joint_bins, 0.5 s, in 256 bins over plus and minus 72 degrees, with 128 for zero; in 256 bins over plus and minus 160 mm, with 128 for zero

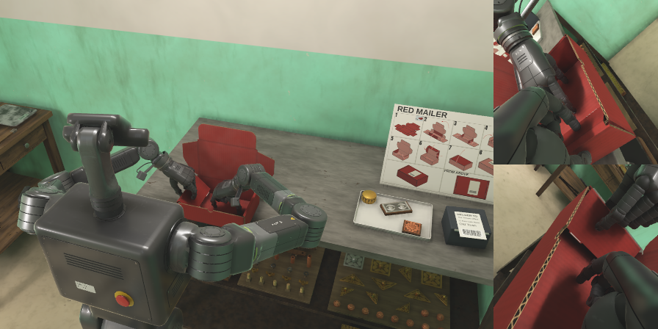R joints 67 32 -80 84 88 -50 -47, 508 -52 857, 18 0 -98, 4 100 1, 53, tips 13 0 124, 15 92 125, 6 44 73, -10 41 64, -22 40 58. L joints 55 36 -56 93 84 -67 -47, 482 85 902, 14 -5 -99, -3 100 -5, 15, tips 15 -28 124, 17 -70 125, 7 -45 67, -10 -41 60, -21 -40 54. Torso joints 317. Base. Camera -594 -537 1944, 75 28 -60, 33 -95 -3

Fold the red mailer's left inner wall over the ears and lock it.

128 128 128 128 128 128 128 139 128 128 128 128 128 128 128 128 128 128 128 128 128 128 128 126 129 131 127 133 129 123 0 129 126 127 128 129 128 128 128 128 128 128 128 128 128 128 128 128 128 128
